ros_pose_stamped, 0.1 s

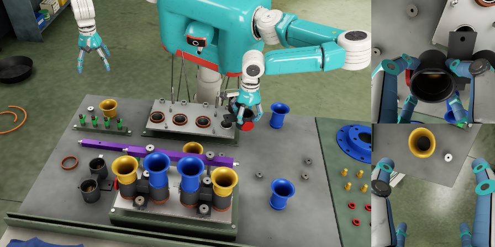R 450 -248 220, 1 0 -100, 2 -100 0, 126, tips 0 -73 123, 72 0 123, 0 72 123, -72 0 123. L 299 339 147, 0 1 -100, 8 -100 -1, 49, tips 0 31 122, 32 0 122, 0 -31 122, -30 0 122. Base. Camera 1107 670 916, -58 -43 -69, -59 80 0
right_pose: {position: {x: 0.4504, y: -0.2477, z: 0.2199}, orientation: {x: 1.000, y: 0.009, z: 0.004, w: 0.002}}
right_gripper: {position: 0.1261}
right_thumb: {thumb_x: 0.0000, thumb_y: -0.0726, thumb_z: 0.1232}
right_index: {index_x: 0.0724, index_y: 0.0000, index_z: 0.1233}
right_middle: {middle_x: 0.0000, middle_y: 0.0724, middle_z: 0.1233}
right_ring: {ring_x: -0.0724, ring_y: 0.0000, ring_z: 0.1233}
left_pose: {position: {x: 0.2987, y: 0.3388, z: 0.1465}, orientation: {x: -0.999, y: -0.042, z: 0.001, w: 0.007}}
left_gripper: {position: 0.0485}
left_thumb: {thumb_x: 0.0000, thumb_y: 0.0310, thumb_z: 0.1220}
left_index: {index_x: 0.0320, index_y: 0.0000, index_z: 0.1221}
left_middle: {middle_x: 0.0000, middle_y: -0.0309, middle_z: 0.1221}
left_ring: {ring_x: -0.0302, ring_y: 0.0000, ring_z: 0.1221}
base: {forward: 0.0000, left: 0.0000, turn_left: 0.000}

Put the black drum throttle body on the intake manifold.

right_pose: {position: {x: 0.4501, y: -0.2478, z: 0.2198}, orientation: {x: 1.000, y: 0.009, z: 0.004, w: 0.001}}
right_thumb: {thumb_x: 0.0000, thumb_y: -0.0725, thumb_z: 0.1232}
right_index: {index_x: 0.0723, index_y: 0.0000, index_z: 0.1233}
right_middle: {middle_x: 0.0000, middle_y: 0.0723, middle_z: 0.1233}
right_ring: {ring_x: -0.0723, ring_y: 0.0000, ring_z: 0.1233}
left_pose: {position: {x: 0.3113, y: 0.3069, z: 0.1562}, orientation: {x: -0.998, y: 0.058, z: 0.001, w: 0.003}}
left_gripper: {position: 0.0336}
left_thumb: {thumb_x: 0.0000, thumb_y: -0.0046, thumb_z: 0.1001}
left_index: {index_x: -0.0157, index_y: 0.0000, index_z: 0.0870}
left_middle: {middle_x: 0.0000, middle_y: 0.0162, middle_z: 0.0865}
left_ring: {ring_x: 0.0164, ring_y: 0.0000, ring_z: 0.0865}
base: {forward: -0.0003, left: 0.0000, turn_left: 0.000}
